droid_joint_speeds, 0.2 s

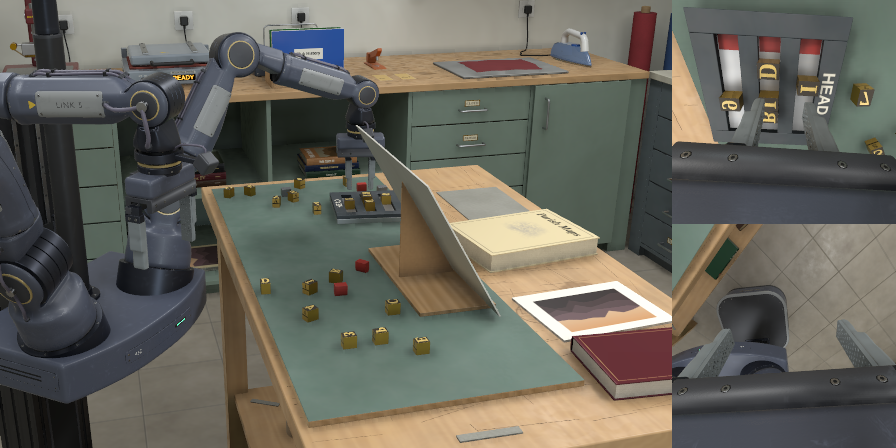R joints -8 3 5 89 -20 93 13, 381 -245 1095, 0 0 -100, -1 -100 0, 110. L joints 37 18 -11 77 -11 71 -106, 350 581 942, 0 1 -100, -88 -48 0, 40. Torso joints 435. Base. Camera 1107 -1228 1587, -39 85 -36, 91 41 0

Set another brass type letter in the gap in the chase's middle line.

[0.00, 0.00, 0.00, 0.00, 0.00, 0.00, 0.00, 0.00, -0.43, -0.52, 0.14, 0.87, -0.29, -0.21, 0.39, 0.63, 0.000, 0.000, 0.000, 0.00]
